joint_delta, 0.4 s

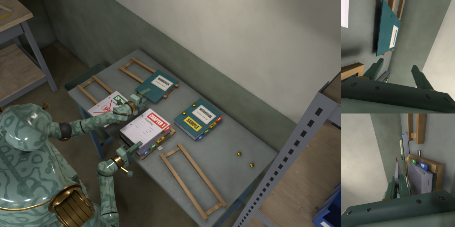R joints 10 14 -55 108 -52 -68 2, 469 -54 91, 100 0 -4, -4 -8 -100, 8. L joints 36 3 -30 78 -22 -53 -22, 690 135 113, 96 11 -26, 26 4 96, 76. Torso joints 351. Base. Camera 62 -676 1353, 42 42 -81, 71 -70 1

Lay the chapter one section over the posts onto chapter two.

R500501499499495501506492 L552488494371445576545500 B500500500
